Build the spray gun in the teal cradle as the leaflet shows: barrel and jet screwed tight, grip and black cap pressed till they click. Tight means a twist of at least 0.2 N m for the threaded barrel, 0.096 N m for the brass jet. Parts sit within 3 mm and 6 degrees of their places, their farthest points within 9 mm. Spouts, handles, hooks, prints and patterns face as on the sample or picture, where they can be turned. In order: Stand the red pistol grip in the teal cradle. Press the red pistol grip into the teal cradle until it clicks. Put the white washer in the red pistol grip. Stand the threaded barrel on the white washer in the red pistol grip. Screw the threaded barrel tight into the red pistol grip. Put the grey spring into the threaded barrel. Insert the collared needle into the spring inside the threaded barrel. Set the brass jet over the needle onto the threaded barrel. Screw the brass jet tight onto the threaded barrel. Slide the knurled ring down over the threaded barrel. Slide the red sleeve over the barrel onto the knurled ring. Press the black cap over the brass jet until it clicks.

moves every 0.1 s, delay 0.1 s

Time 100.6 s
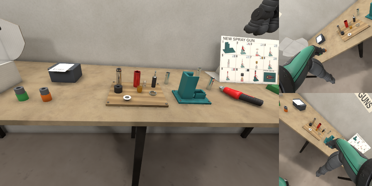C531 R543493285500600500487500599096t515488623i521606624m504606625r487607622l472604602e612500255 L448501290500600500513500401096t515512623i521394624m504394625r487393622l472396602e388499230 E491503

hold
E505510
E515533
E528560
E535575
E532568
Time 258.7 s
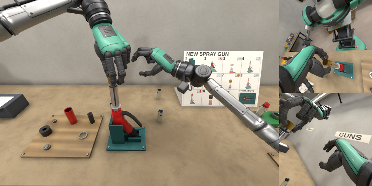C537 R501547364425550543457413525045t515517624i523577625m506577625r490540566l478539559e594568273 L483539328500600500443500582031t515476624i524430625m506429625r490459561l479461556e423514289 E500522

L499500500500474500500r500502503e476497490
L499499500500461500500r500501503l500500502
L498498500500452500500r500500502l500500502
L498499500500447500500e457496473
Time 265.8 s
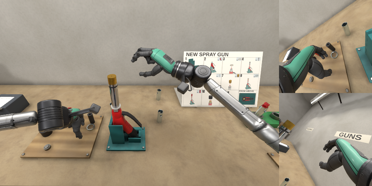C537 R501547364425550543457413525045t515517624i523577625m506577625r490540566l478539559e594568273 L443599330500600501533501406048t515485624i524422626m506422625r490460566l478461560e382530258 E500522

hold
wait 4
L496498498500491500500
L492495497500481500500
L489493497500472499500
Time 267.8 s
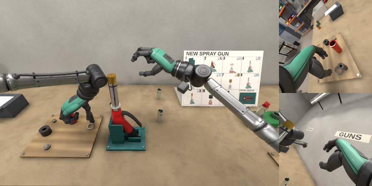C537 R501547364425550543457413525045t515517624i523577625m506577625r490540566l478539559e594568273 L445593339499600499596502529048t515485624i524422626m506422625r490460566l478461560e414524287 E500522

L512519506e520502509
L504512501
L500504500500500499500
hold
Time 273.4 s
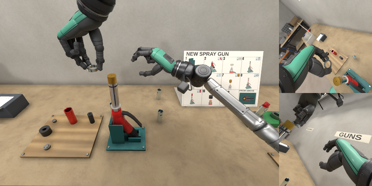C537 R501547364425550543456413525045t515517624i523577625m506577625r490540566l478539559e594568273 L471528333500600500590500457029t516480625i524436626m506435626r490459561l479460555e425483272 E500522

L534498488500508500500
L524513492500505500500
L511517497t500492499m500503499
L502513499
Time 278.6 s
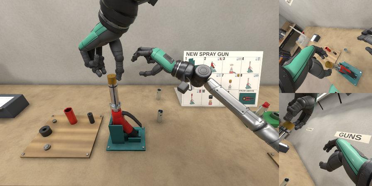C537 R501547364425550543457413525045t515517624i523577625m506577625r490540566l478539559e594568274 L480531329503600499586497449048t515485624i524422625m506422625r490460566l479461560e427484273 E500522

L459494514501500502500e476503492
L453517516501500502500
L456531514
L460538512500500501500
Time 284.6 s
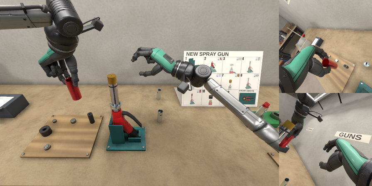C537 R501547364425550543457413525045t515517624i523577625m506577625r490540566l478539559e594568273 L449543340500600500586500449028t515476624i524432625m506432625r490458558l479459552e405499272 E500522

L530454489e525472498
L531454489e526476499
L531455489e530473495
L531455489e531473494
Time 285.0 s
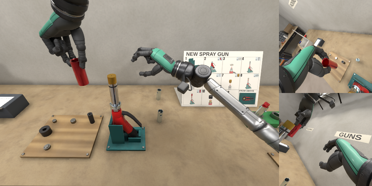C537 R501547364425550543457413525045t515517624i523577625m506577625r490540566l478539559e594568273 L460527337500600500586500449028t515476624i524432625m506432625r490458558l479459552e416487271 E500522

L534459488e532479496
L537466487e533484499
L538484487
L535500488
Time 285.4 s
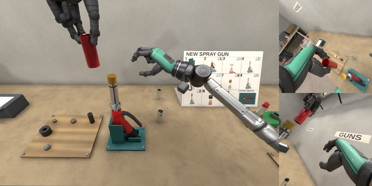C537 R501547364425550543457413525045t515517624i523577625m506577625r490540566l478539559e594568273 L474511331500600500586500449028t515476624i524432625m506432625r490458558l479459552e429480270 E500522

L523513492
L511517496
L503512499
hold
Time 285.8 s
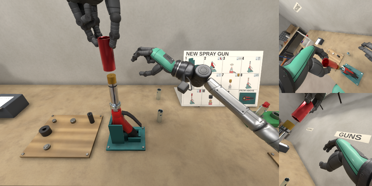C537 R501546364425550543457413525045t515517624i523577625m506577625r490540566l478539559e594568273 L482516328500600500586500449028t515476624i524432625m506432625r490458558l479459552e432481272 E500522

hold
L500499499
hold
L499501499500500498500
L499503498500500497500
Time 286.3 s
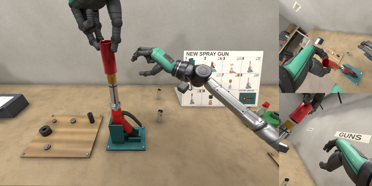C537 R501546364425550543457413525045t515517624i523577625m506577625r490540566l478539559e594568273 L483517328500600500586500449028t515476624i524432625m506432625r490458558l479459552e431481272 E500522

L499506498
L500507499
L500507500
L500506500
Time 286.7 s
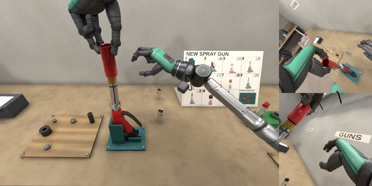C537 R501546364425550543457413525045t515517624i523577625m506577625r490540566l478539559e594568273 L482519328503600500586498449028t515476624i524432625m506432625r490458558l479459552e430482272 E500522

hold
hold
hold
L500505499500500501500e501498499
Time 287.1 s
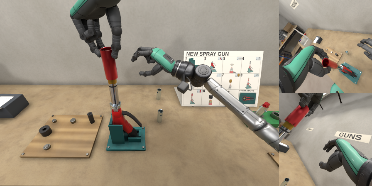C537 R501546364425550543457413525045t515517624i523577625m506577625r490540566l478539559e594568273 L482521328503600500586498449028t515476624i524432625m506432625r490458558l479459552e430483273 E500522

L500511499
L501517499500500501500
L500520500500500501500
L500523500
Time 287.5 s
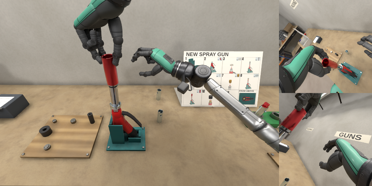C537 R502547364425550543457413525045t515517624i523577625m506577625r490540566l478539559e594568273 L482527328501600500586499449028t515476624i524432625m506432625r490458558l479459552e429484274 E500522

L500525500
L500526499
L500526499e499505504
L500523500
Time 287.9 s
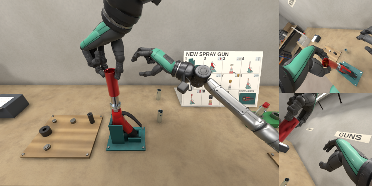C537 R501547364425550543457413525045t515517624i523577625m506577625r490540566l478539559e594568273 L482538328501600500586499449028t515476624i524432625m506433625r490458558l479459552e428487276 E500522

L500518499
L500514499
L500510499t501495499i500502499m500502499
L500505500t500498500i500501500m500501500
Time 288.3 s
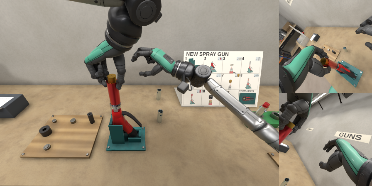C537 R501547364425550543457413525045t515517624i523577625m506577625r490540566l478539559e594568273 L482545328501600500586499449028t515476624i524432625m506433625r490458558l479459552e428488277 E500522

Lt500501500i500499500m500499500
Lt500501500i500499500m500499500
Lt500502500i500498500m500498500
Lt500502500i500497500m500497500
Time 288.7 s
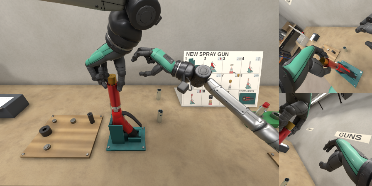C537 R502547364425550543457413525045t515517624i523577625m506577625r490540566l478539559e594568273 L482545328501600500586499449032t515477624i524431625m506431625r490458558l479459552e428489277 E500522

Lt500506500i500494500m500493500r500500501l500500501
Li500493500m500493500r500502503l500500503
Lr500501506l500501503
Ll500501503
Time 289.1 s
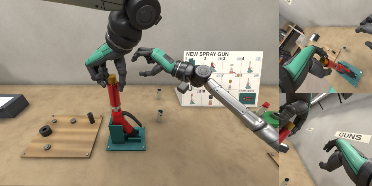C537 R501547364425550543457413525045t515517624i523577625m506577625r490540566l478539559e594568273 L482545328501600500586499449044t515483624i524424625m506424625r490460561l478459555e428489277 E500522

Lm500499500r500500504
Ll500500502
Lr500500502
Lr500500502l500500502
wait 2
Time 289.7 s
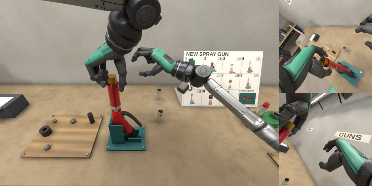C537 R501547364425550543457413525045t515517624i523577625m506577625r490540566l478539559e594568273 L482545328501600500586499449045t515483624i524423625m507423625r490460566l478460558e428489277 E500522

L500490499l501501501
L499478499t500503500i500497500m500497500l501501501
L498463500
L493457500e500487488
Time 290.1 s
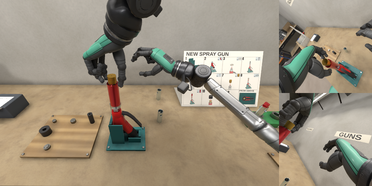C537 R501547364425550543457413525045t515517624i523577625m506577625r490540566l478539559e594568273 L482537328501600500586499449049t515485624i524421625m507421625r490460566l479461559e428487276 E500522

L475469500500500501500
L457489502
L450512503
L452526503e461514490
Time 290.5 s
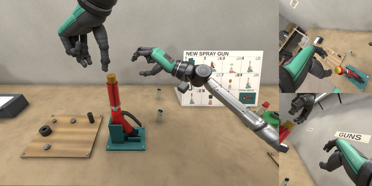C537 R502546364425550543457413525045t515517624i523577625m506577625r490540566l478539559e594568273 L468531329500600500586500449051t515486624i524420625m507420625r490460566l479461559e417486271 E500522

L456535502e464516490
L458536502e467518490
L459537502e468521490
L458537502e471521489
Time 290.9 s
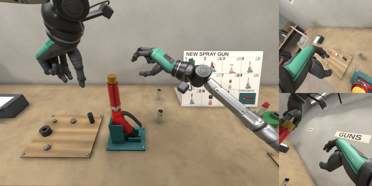C537 R502547364425550543457413525045t515517624i523577625m506577625r490540566l478539559e594568273 L450546330501600500586500449051t515486624i524420625m507420625r490460566l479461559e402494266 E500522

L458537502
L458537501
L458537501
L458537502
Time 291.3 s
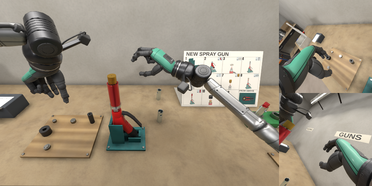C537 R502547364425550543457413525045t515517624i523577625m506577625r490540566l478539559e594568273 L433561331501600500586499449051t515486624i524420625m507420625r490460566l479461559e391504261 E500522

L458538502500499501500e478530486
L459537502e479533485
L458537502e481532483
L459537502e484529483
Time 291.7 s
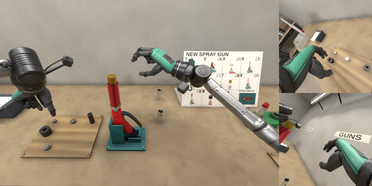C537 R501547364425550543457413525045t515517624i523577625m506577625r490540566l478539559e594568273 L413579333501600500586499449051t515486624i524420625m507420625r490460566l479461559e382517254 E500522

L463538501e487525485
L469538500e493520488
L481534500500500501500e496516495
L492524500e499511500
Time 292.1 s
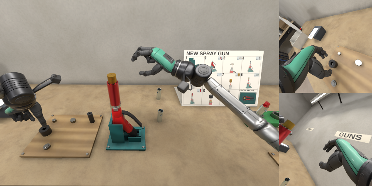C537 R502546364425550543457413525045t515517624i523577625m506577625r490540566l478539559e594568273 L403592333500600500586500449051t515486624i524420625m507420625r490460566l479461559e379526250 E500522

L499514500
hold
hold
L500499499
L500501499
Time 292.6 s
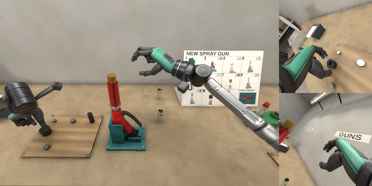C537 R501546364425550543457413525045t515517624i523577625m506577625r490540566l478539559e594568273 L403595333500600500586500449051t515486624i524420625m507420625r490460566l479461559e379527250 E500522

L500506501
L500512502
L500515502
L500516501
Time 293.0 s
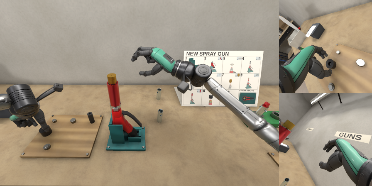C537 R501546364425550543457413525045t515517624i523577625m506577625r490540566l478539559e594568273 L403599334500600500586500449051t515486624i524420625m507420625r490460566l479461559e379528252 E500522

L500513500
L500510499
L500505500
hold
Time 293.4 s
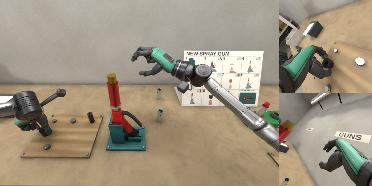C537 R501546364425550543457413525045t515517624i523577625m506577625r490540566l478539559e594568273 L403604334500600500586500449051t515486624i524420625m507420625r490460566l479461559e379529253 E500522

hold
Lt500496500i500503500m500503500
Lt500494500i500505500m500505500
Lm500505500
Lt500496500i500505500m500505500
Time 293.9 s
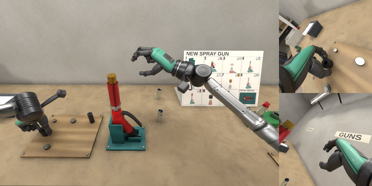C537 R502546364425550543457413525045t515517624i523577625m506577625r490540566l478539559e594568273 L403604334500600500586500449044t515482624i524423625m507423625r490460566l479461559e380529253 E500522

Lt500496500i500505500m500505500
Lm500505500
Lt500496500i500504500m500505500
Lt499501500i500504500m500501500
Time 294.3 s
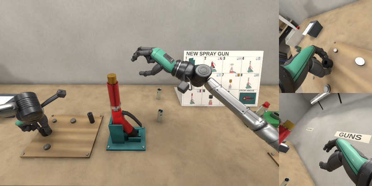C537 R501546364425550543457413525045t515517624i523577625m506577625r490540566l478539559e594568273 L403604334500600500586500449035t516479625i524429625m506429625r490460566l479461559e380529253 E500522

Li500504500
L500500499t500497499i499500500m500502499
Lt501491499i499501500m500504499r500500499l500500499
Lr500500497l500500497
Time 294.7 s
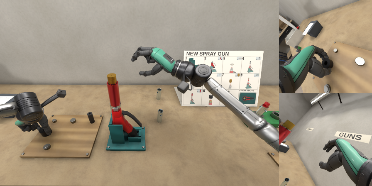C537 R501546364425550543457413525045t515517624i523577625m506577625r490540566l478539559e594568273 L402604334500600500586500449034t515480624i524431625m506430625r490460566l479461559e379529253 E500522

Lt501494499
Lt500494499i500503499r500500497
Lr500500497l501499498
Ll501499498
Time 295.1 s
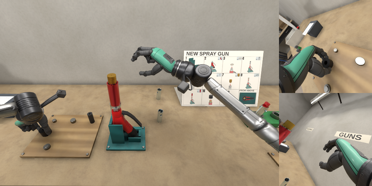C537 R501546364425550543457413525045t515517624i523577625m506577625r490540566l478539559e594568273 L402604334500600500586500449033t515478624i524430625m507430625r490460563l479461556e379529253 E500522

Lt500493499r500500497l501499498
L500499500r500499498l500499498
L500493500r500499498
L500487500m500504499r500499498l500499498
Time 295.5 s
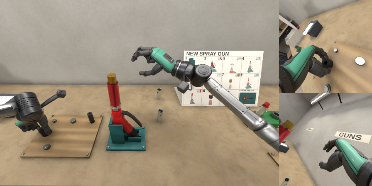C537 R501546364425550543457413525045t515517624i523577625m506577625r490540566l478539559e594568273 L402603334500600500586500449033t515478624i524430625m507430625r490459560l479459553e379529252 E500522

L501480500
L502474500t500492499r499499498
L511465499m499505499
L521459499e502487503
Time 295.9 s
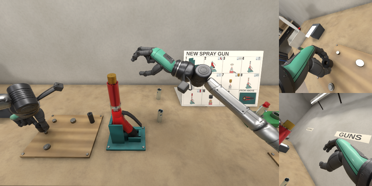C537 R502546364425550543457413525045t515517624i523577625m506577625r490540566l478539559e594568273 L404593334500600500586500449033t515478625i524430625m507430625r490458558l479459552e379527251 E500522

L531457498t501492498i499503499r500499499e506482510
L536459498m500505498l500500499
L540460498r500499499
L540460498500500499500r500499499
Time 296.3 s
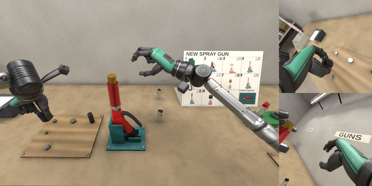C537 R501547364425550543457413525045t515517624i523577625m506577625r490540566l478539559e594568273 L420574333500600500586500449033t516478624i523430625m506430625r490457557l478459551e382520256 E500522

L539460498
L539460498
L539460498e521476519
L540460498e524473518
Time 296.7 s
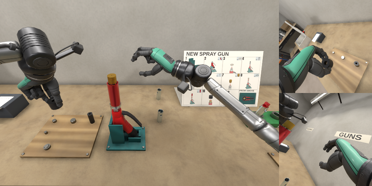C537 R501547364425550543456413525045t515517624i523577625m506577625r490540566l478539559e594568273 L434560332500600500586500449033t516478624i523430625m506430625r490457556l478459551e390512264 E500522

L539459498e527467514
L539460497t499491499e530462509
L539460497e532459504
L539460497e534463503
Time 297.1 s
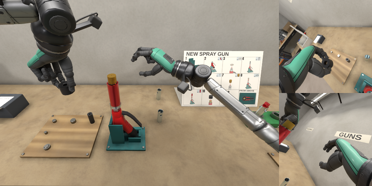C537 R501547364425550543456413525045t515517624i523577625m506577625r490540566l478539559e594568273 L450543330500600500586500449033t515478624i523430625m506430625r490457556l478459551e402497268 E500522

L539459498e534470504
L539461498e534478506
L542464497e536482507
L544471497e539481504
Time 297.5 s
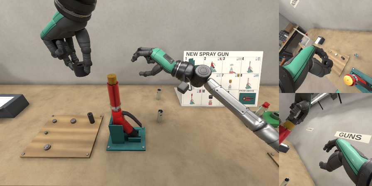C537 R501547364425550543457413525045t515517624i523577625m506577625r490540566l478539559e594568273 L467527329500600500586500449033t515478625i523430625m506430625r490457556l478459551e417486271 E500522

L543486497e538482501
L539501497e532490503
L525513498e518499506
L511517500
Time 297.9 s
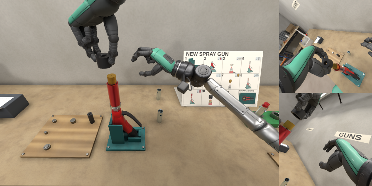C537 R501547364425550543457413525045t515517624i523577625m506577625r490540566l478539559e594568273 L482526328499600500586501449033t515478625i523430625m506430625r490457556l478459551e430482272 E500522

L502512500
hold
hold
hold
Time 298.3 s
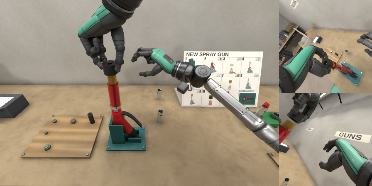C537 R501547364425550543457413525045t515517624i523577625m506577625r490540566l478539559e594568273 L483529328500600500586500449033t515478625i523430625m506430625r490457556l478459551e431483273 E500522

L500502501499500499500
L500504502498500499500
L500506502498500499500
L500508501
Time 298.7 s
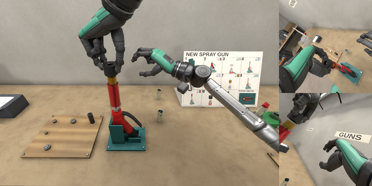C537 R501547364425550543457413525045t515517624i523577625m506577625r490540566l478539559e594568273 L483531329501600498586498449033t515478625i523430625m506430625r490457556l478459551e430484274 E500522

L500508500
L500507499
L500504499
L500502500
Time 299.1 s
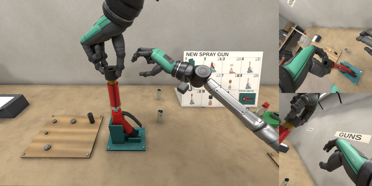C537 R501547364425550543457413525045t515517624i523577625m506577625r490540566l478539559e594568273 L483534328501600498586498449033t515478625i523430625m506430625r490457556l478459551e430485275 E500522

hold
hold
L500503499t500488497i500505499m500507498
L500506499t502476493i499511498m500512496r500501501l500500501
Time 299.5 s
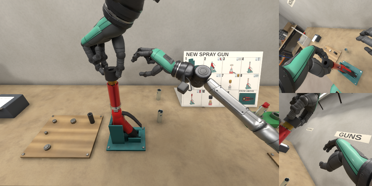C537 R502547364425550543457413525045t515517624i523577625m506577625r490540566l478539559e594568273 L483534329501600498586498449032t515478625i523430625m506430625r490457556l478459551e430485275 E500522

L499509500t504463486i498517496m499519493
L499509500500500501500t504462485i498518495m499520492
L500509500t504462485i498519495m499521492r500499499
L500509499l500500499
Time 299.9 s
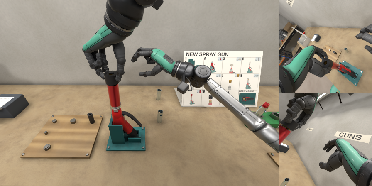C537 R501547364425550543457413525045t515517624i523577625m506577625r490540566l478539559e594568273 L483538329500600498586499449030t515476624i524432625m505431625r490458557l478459552e430486276 E500522

L499510499i498518494
L499513500
L499515500e501502501
L499518500
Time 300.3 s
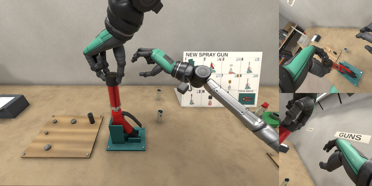C537 R501547365425550543457413525045t515517624i523577625m506577625r490540566l478539559e594568274 L483539329500600499586499450029t515476624i525432625m505431624r490457556l478459551e429486277 E500522

L499518500498501501500
hold
hold
L500510500
L499505500
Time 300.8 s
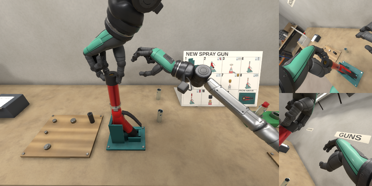C537 R501546364425550543457413525045t515517624i523577625m506577625r490540566l478539559e594568274 L482539329500600499586500449029t516476624i525432624m505432624r490457556l478459551e430486276 E500522

L499500500
L499496500
L500496500
Lt503461484m501518493
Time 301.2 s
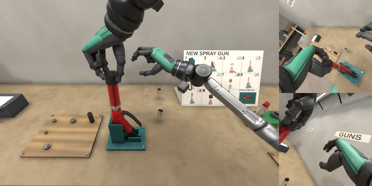C537 R501546364425550543457413525045t515517624i523577625m506577625r490540566l478539559e594568273 L482538328499600497586499449029t516477625i525433625m505432625r490457556l478459551e430485275 E500522

L500497499500500499500
hold
Lt502469489i497513496m499514494
L500499500t500489498i499504499m499505498
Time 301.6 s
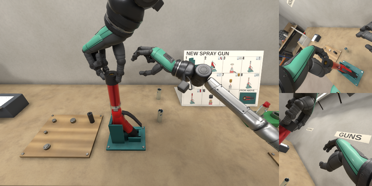C537 R502546364425550543457413525045t515517624i523577625m506577625r490540566l478539559e594568273 L483538328500600497586499449030t516477625i525432625m505432625r490457556l478459551e430486275 E500522

L500501500t500501500i500499500m499500500
Lt500501500i500499500m501499500
Lt500501500i500498500m501498500
Lt500501500i500498500m500498500
Lt500506499i500494500m500494500r500501501l500501501
Lt499509499i499491500m500490500r500500503
